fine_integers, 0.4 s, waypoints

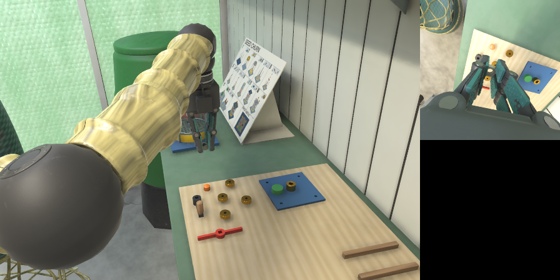R 646 -211 170, 0 0 -100, 99 -10 0, 15. Base. Camera 445 -900 555, 26 84 -47, 94 -33 -6
64569,-21104,16961,23312,21042,-7,1475,0,0,0

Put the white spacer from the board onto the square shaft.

66922,-6156,22760,23322,21058,79,0,-2,5,2
